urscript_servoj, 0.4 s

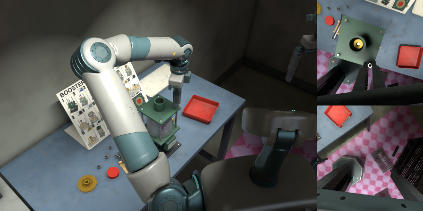R joints 147 55 -114 108 -53 104 -130, 455 -345 418, 1 0 -100, 0 -100 0, 128. L joints 137 26 -125 109 -52 70 130, 529 123 277, 0 0 -100, 92 -39 0, 12. Torso joints 618. Base. Camera -313 318 1088, 71 -10 -69, -14 -99 0
servoj([2.5711, 0.9650, -1.9850, 1.8764, -0.9313, 1.8216, -2.2651]) # right
rq_move(0) # right
servoj([2.3853, 0.4481, -2.1807, 1.8977, -0.9123, 1.2206, 2.2676]) # left
rq_move(231) # left
set_torso([0.618])
set_base([0.000, 0.000, 0.0000])

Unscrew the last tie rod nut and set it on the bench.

servoj([2.5705, 0.9658, -1.9855, 1.8783, -0.9322, 1.8203, -2.2644]) # right
servoj([2.3863, 0.4510, -2.1787, 1.9003, -0.9128, 1.2230, 2.2666]) # left
rq_move(255) # left
set_torso([0.619])
set_base([0.000, 0.000, -0.0001])
